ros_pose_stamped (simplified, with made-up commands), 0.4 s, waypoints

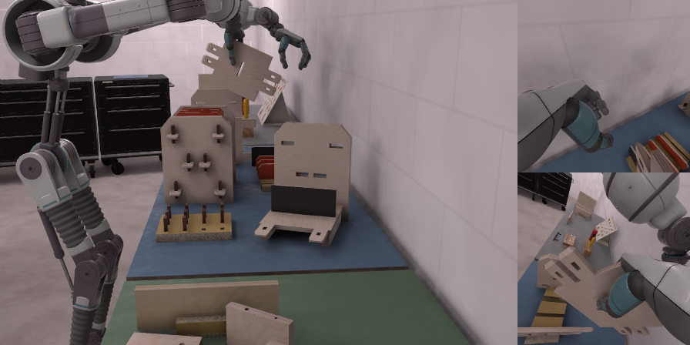R 572 328 433, 0 0 -100, 21 98 0, 7, tips 21 44 153, 34 71 154, 9 72 154. L 812 357 415, -1 -47 -88, -100 2 0, 42, tips 21 -27 153, 34 -89 154, 9 -89 154. Base. Camera 849 -1871 565, -8 96 -26, 100 8 -1
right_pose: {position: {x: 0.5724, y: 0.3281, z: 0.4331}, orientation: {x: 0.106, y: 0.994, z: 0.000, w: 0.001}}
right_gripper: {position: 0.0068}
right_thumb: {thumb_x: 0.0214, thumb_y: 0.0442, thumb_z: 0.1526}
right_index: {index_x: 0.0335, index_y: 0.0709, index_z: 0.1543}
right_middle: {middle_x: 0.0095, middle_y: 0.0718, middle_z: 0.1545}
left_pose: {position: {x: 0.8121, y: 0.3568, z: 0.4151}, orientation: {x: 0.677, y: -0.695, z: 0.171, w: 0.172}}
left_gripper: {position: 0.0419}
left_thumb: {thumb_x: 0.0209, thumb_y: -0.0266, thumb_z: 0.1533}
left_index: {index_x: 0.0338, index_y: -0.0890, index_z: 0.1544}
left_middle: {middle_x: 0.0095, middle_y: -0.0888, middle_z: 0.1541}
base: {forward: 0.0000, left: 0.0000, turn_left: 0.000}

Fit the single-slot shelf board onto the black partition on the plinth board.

right_pose: {position: {x: 0.5724, y: 0.3274, z: 0.4342}, orientation: {x: 0.107, y: 0.994, z: 0.001, w: -0.003}}
right_gripper: {position: 0.0000}
right_thumb: {thumb_x: 0.0237, thumb_y: 0.0655, thumb_z: 0.1450}
right_index: {index_x: 0.0317, index_y: 0.0605, index_z: 0.1508}
right_middle: {middle_x: 0.0082, middle_y: 0.0599, middle_z: 0.1485}
left_pose: {position: {x: 0.8123, y: 0.3555, z: 0.4147}, orientation: {x: 0.677, y: -0.695, z: 0.172, w: 0.172}}
left_gripper: {position: 0.0414}
left_thumb: {thumb_x: 0.0211, thumb_y: -0.0266, thumb_z: 0.1533}
left_middle: {middle_x: 0.0097, middle_y: -0.0886, middle_z: 0.1548}
base: {forward: 0.0006, left: 0.0285, turn_left: -0.058}
